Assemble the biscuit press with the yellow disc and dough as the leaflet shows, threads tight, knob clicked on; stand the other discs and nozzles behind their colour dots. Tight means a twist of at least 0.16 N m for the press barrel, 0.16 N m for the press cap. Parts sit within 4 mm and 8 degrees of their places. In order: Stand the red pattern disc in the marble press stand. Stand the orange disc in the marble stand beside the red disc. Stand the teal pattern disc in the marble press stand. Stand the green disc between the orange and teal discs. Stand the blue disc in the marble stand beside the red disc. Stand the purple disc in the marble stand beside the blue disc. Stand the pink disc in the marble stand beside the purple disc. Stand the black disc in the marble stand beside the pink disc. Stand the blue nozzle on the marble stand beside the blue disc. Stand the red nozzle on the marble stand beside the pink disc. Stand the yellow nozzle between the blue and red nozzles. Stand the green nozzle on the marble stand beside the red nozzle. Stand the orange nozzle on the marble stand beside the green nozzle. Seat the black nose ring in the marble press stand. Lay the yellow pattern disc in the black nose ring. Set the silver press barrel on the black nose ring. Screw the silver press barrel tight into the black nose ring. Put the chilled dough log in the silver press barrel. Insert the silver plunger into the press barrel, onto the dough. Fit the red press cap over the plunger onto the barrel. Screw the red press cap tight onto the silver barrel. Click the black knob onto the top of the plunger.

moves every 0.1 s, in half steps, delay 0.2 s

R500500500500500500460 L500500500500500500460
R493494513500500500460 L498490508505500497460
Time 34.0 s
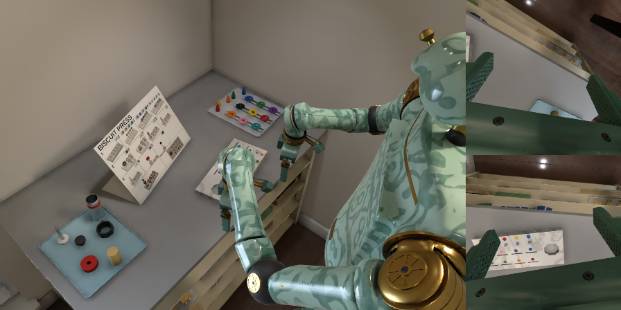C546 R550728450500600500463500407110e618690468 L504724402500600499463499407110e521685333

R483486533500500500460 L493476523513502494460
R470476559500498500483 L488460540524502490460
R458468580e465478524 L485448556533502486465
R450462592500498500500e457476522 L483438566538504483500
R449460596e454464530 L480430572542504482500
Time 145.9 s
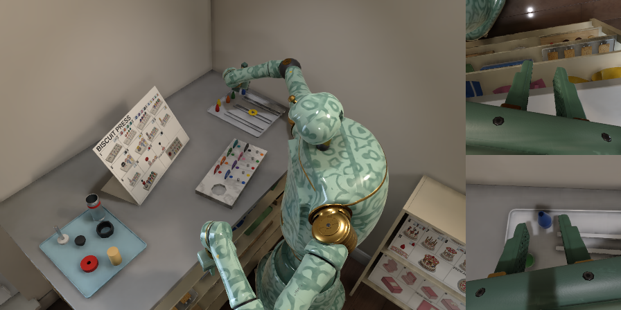C546 R519788643527571565592500462036e566719581 L492782385500600500412500453026e527743324

R506552520
R503554505
R502546500
R500528500
hold
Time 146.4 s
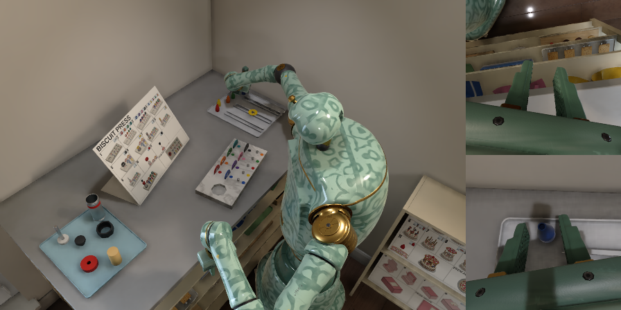C546 R521798650528570565592500461036e561725581 L492782385500600500412500453026e527743324

hold
hold
hold
R502500500500500500477
hold
hold
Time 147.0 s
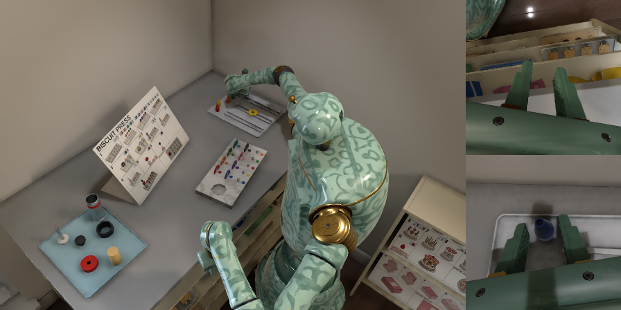C546 R521801650528570566592500461033e560727580 L492782385500600500412500453026e527743324

hold
R500494498500500500492
R505472495500502500500
R513452484500508500500
R540454453500522500500
R565468419500538500500
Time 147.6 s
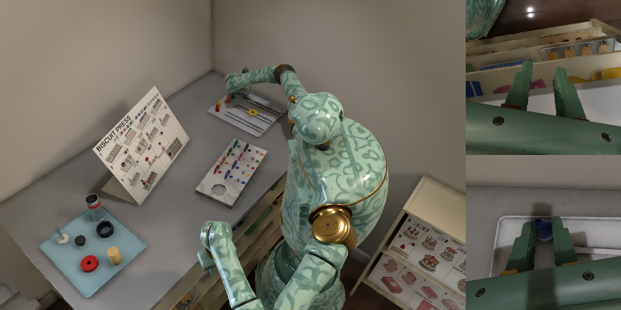C546 R522798649529570565592500460020e561726581 L492782385500600500412500453026e527743324

R579480399500548500500
R580486389498554500500e533468500
R575488386498556500500e527478499
R570488381498556498500
R560488377498558498500
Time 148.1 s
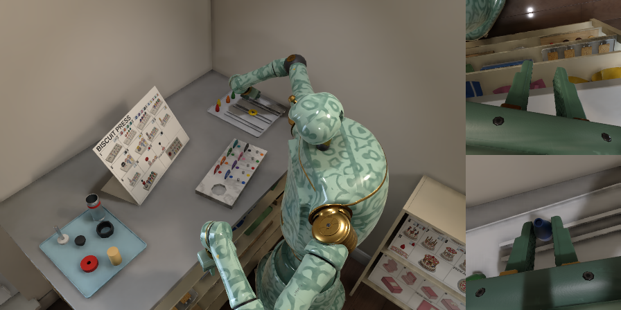C546 R537791629547570554575501434020e570714582 L492782385500600500412500453026e527743324

R551486371498562498500
R542486370496562499500
R532486364496564499500
R518486363498566500500e500486498
R507484361498566498500e498492500
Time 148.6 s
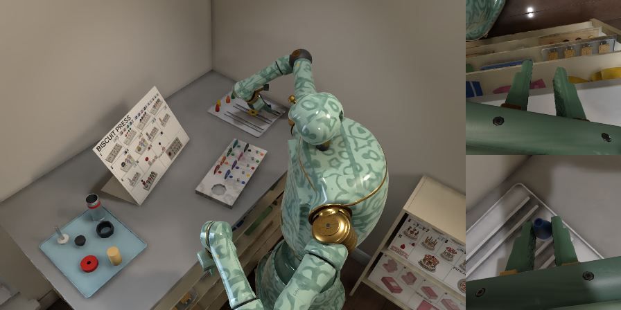C546 R553787593568571520527501404020e575708581 L492782385500600500412500453026e527743324

R494484360498566500500e496496499
R484484360496566499500
R472486362496566499500
R461486366498564500500
R450486370498562502500
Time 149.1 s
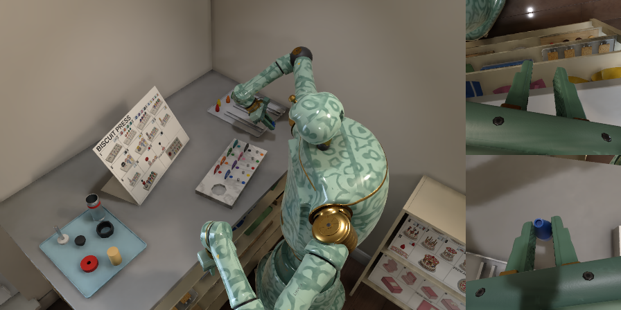C546 R553784561569570483476501403020e575705580 L492782385500600500412500453026e527743324

R439484374498562502500
R430484378498560502500
R423486383498558502500
R415486390498556502500
R410490395498554502500
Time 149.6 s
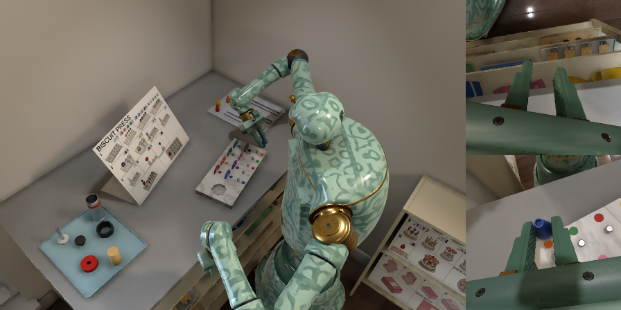C546 R538780525548570448426501433020e571708581 L492782385500600500412500453026e527743324

R414504406498548502500
R426522420498540502500
R453538450500526502500
R481546480500512502500
R496532497
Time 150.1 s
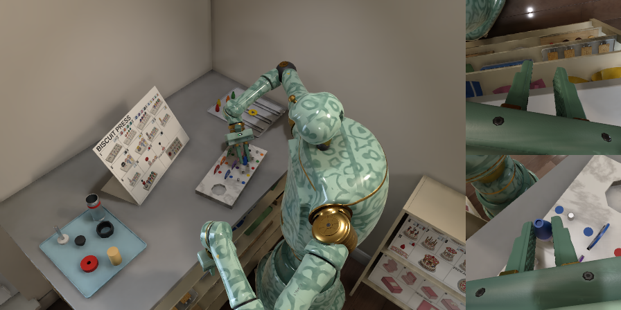C546 R518782501524570433405501467020e561723581 L492782385500600500412500453026e527743324

R500512500
hold
hold
R490500480
R479502459500502500500
R478512457e464538487
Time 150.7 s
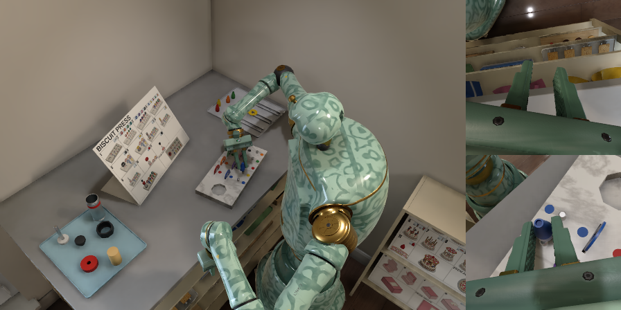C546 R517787500521570432405500470020e559727580 L492782385500600500412500453026e527743324

R484520468502502500500
R493520484
R499518494
R500514500
R500514500
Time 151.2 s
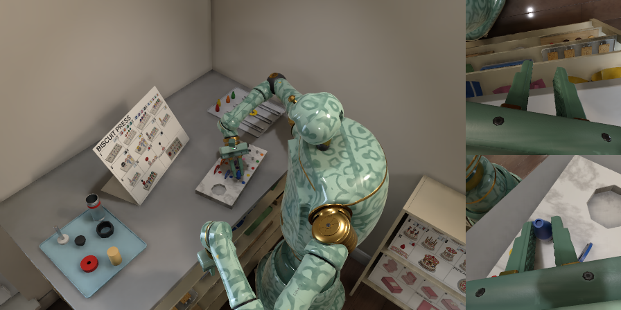C546 R512791492521571432404500471020e552736578 L492782385500600500412500453026e527743324

R500514500
R502516500
R500518500
R500506500
hold
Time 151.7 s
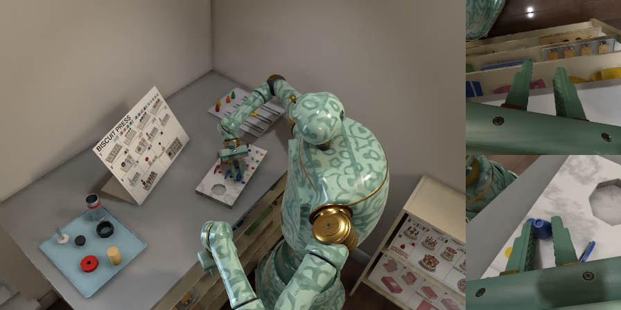C546 R512794492521571432404500471020e552737577 L492782385500600500412500453026e527743324

hold
hold
R500498500500500500516
hold
hold
hold
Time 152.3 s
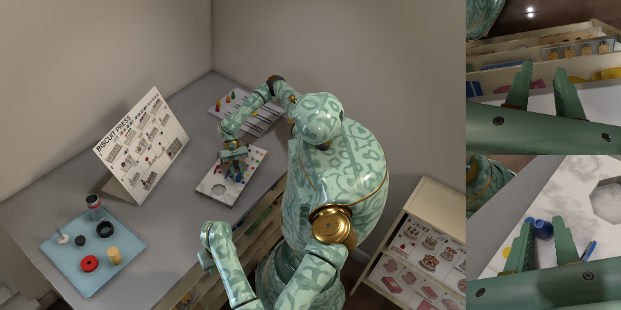C546 R512795492520571432404500471023e552738577 L492782385500600500412500453026e527743324

R502494500
R502470500
R505446507500496500500
R526440536500482502500
R548450568499466504500
R563472596499452506500
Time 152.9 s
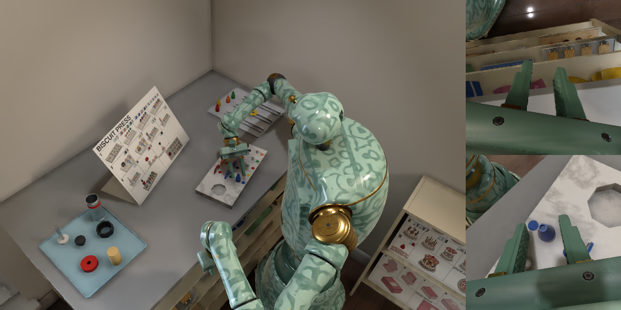C546 R513789493521571433404500470036e553735578 L492782385500600500412500453026e527743324

R568492613500444508500
R566502623500438508500
R559502627501434506500
R548504631501430506500
R537504635503428507500
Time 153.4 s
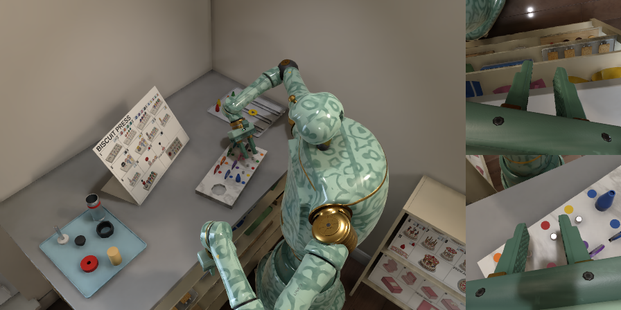C546 R526783514539573444421495439036e564720581 L492782385500600500412500453026e527743324

R524504641502424509500
R510504640502422509500
R490504639502422509500
R472504635502422509500
R454504632502422509500
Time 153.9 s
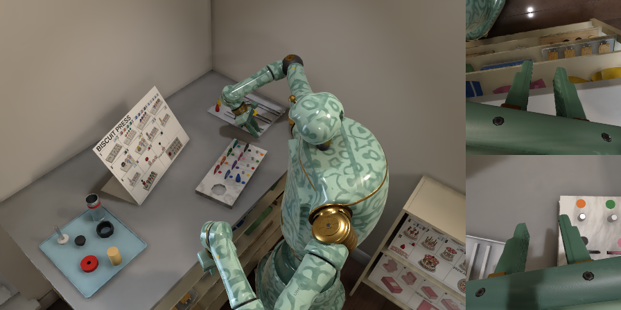C546 R535784552560578480480490402036e567715581 L492782385500600500412500453026e527743324

R441504625504424511500
R426502618504426511500
R414502610502430509500
R403502601502432509500
R396502594502434511500
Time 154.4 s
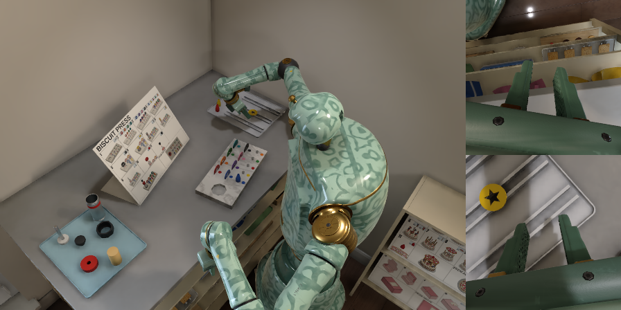C546 R522785586552583520546492412036e563720581 L492782385500600500412500453026e527743324

R396502584504438511500e455536489
R400502572504446509500e458534486
R416500557503456507500e458528486
R439502539503468505500
R467500522503482505500
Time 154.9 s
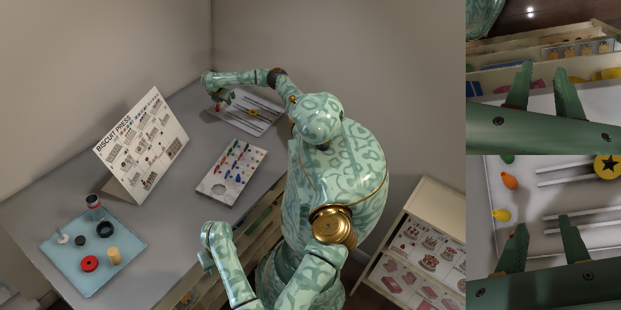C546 R495785609528586542586497449036e552731578 L492782385500600500412500453026e527743324

hold
R498500502
R500500500502498500500
hold
hold
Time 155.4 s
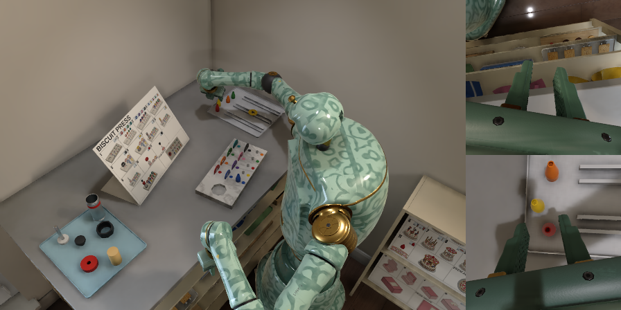C546 R487786614520586546592500462036e547734577 L492782385500600500412500453026e527743324

hold
hold
R502522498498510502500
R504544499498518502500
R504556499500514500500
R502554500500506500500
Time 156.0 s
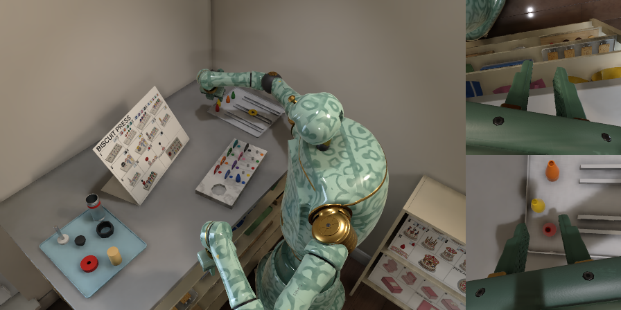C546 R487786614519586547592500462036e547734577 L492782385500600500412500453026e527743324

R502550500
R500540500
R500524498
hold
hold
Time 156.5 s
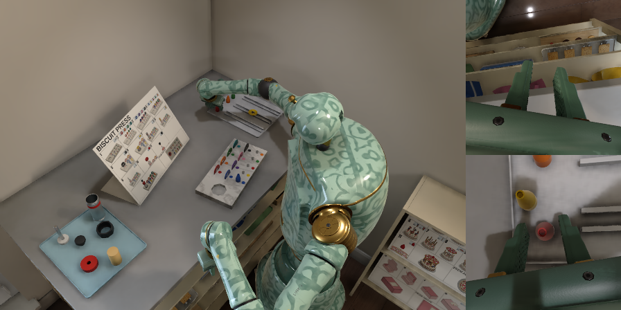C546 R487801614523587544589500454036e544740574 L492782385500600500412500453026e527743324

hold
hold
hold
R500498500500500500477
hold
hold
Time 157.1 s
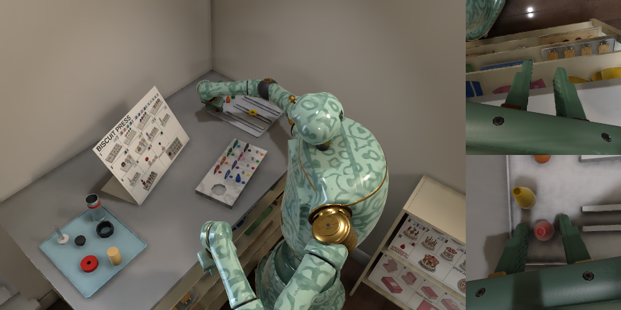C546 R487802614523587544589500454036e544740574 L492782385500600500412500453026e527743324

hold
R502484498500502500492
R507458495500504500500
R529444475500516500500
R562448443500536500500
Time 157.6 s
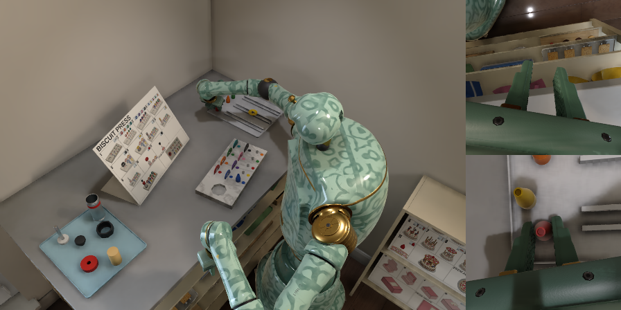C546 R487800614523587544588500453021e544740574 L492782385500600500412500453026e527743324

R583460418500552500500
R590468405498560500500
R590472395496564497500
R584474390496566497500
R573476386496566497500
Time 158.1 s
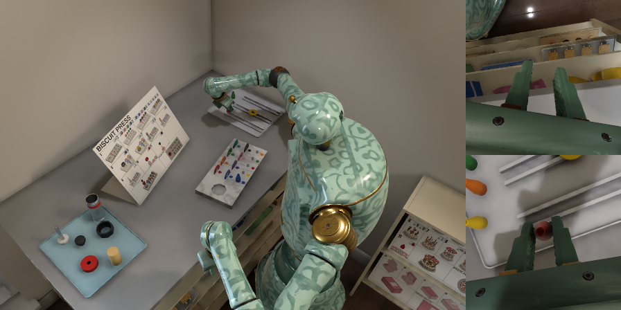C546 R505788596536587533565502424021e555729579 L492782385500600500412500453026e527743324

R564480378496568499500
R555484372498570500500
R546486368498570498500
R532490366496568497500
R521494361496568499500
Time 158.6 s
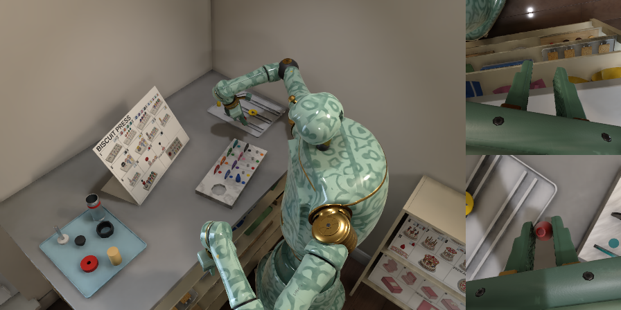C546 R522783565548588507511502401021e563720581 L492782385500600500412500453026e527743324

R511496360496568501500
R503498358498566502500
R494504364498562500500
R488514371496558499500
R489528400496546501500
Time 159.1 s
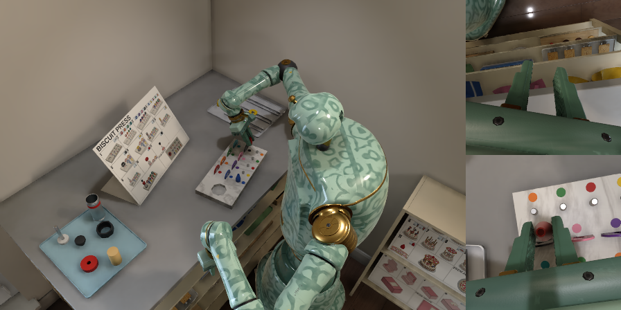C546 R526782533544588481458501409021e562721581 L492782385500600500412500453026e527743324

R494542448498524502500
R497540483498510502500
R499522496
hold
hold
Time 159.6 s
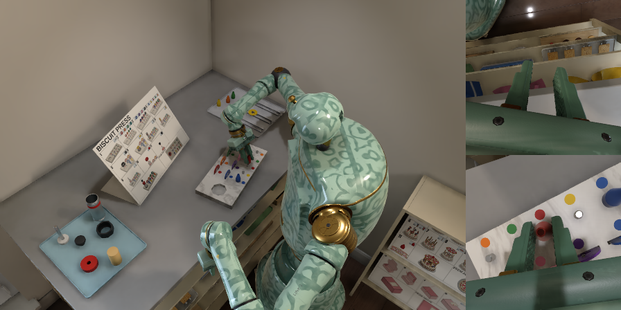C546 R524789513536587467432500427021e556729580 L492782385500600500412500453026e527743324

R500508500
R500518500498498498500
R500520500
R500516500500500500500
R500514500
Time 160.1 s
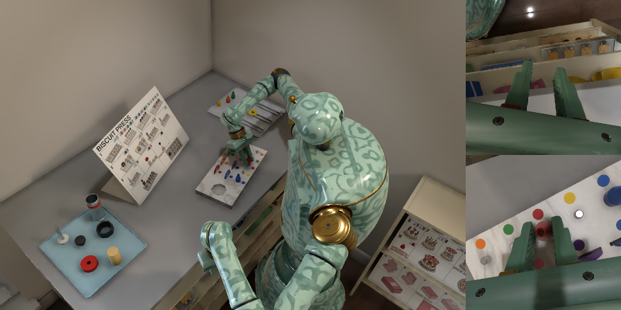C546 R524793512537587466432500427021e556730579 L492782385500600500412500453026e527743324

R502514500
R502510500
hold
hold
hold
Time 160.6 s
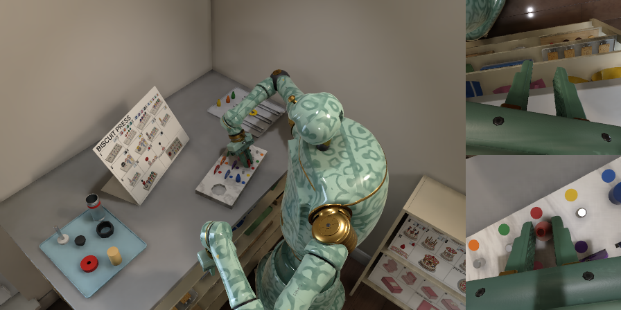C546 R524796513536587466432500427021e556732579 L492782385500600500412500453026e527743324

hold
R500498500500500500515
hold
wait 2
R502496498
R502472500
